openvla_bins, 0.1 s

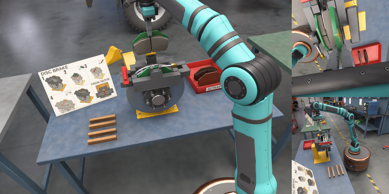R 16 -302 871, 10 74 67, -16 -65 74, 8. Base. Camera 861, -10 -74 -67

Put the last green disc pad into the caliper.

128 128 128 128 128 128 0 128 128 128
